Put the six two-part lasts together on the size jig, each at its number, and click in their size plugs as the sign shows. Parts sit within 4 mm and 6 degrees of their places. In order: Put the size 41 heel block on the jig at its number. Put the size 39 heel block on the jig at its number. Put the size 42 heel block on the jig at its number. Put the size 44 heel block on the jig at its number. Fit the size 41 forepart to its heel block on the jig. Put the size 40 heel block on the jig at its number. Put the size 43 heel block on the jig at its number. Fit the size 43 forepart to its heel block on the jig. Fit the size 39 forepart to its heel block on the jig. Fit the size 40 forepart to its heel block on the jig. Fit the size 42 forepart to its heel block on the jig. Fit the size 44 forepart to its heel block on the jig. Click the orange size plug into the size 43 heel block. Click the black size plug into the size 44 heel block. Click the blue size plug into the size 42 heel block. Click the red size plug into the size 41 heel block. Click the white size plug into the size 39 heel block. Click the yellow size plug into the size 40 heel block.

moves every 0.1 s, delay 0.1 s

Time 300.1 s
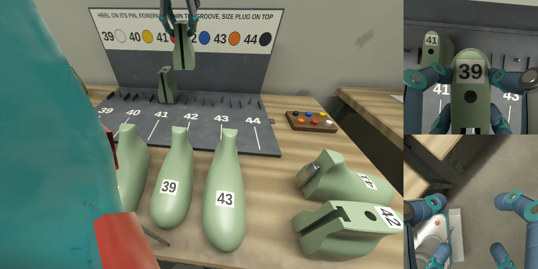C544 R614527213526595518486522404065t500460623i539500623m500539623r461500623e608455135 L482519370500593536572475564043t500528622i528500622m500471622r472500622e410452340 E551543

L448492515
L448493514501501500500
L446495514501502500500
L446498514500502500500
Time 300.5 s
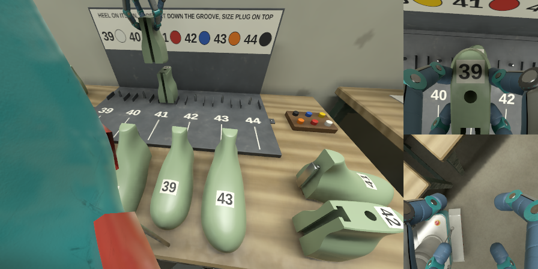C544 R614527213526595518486522404065t500460623i539500623m500539623r461500623e608455135 L456517377501593536574475562043t500528622i528500622m500471622r472500622e398439323 E551543

L447501513e487487473
L448506511500502501500
L448512510
L451519509500501500500
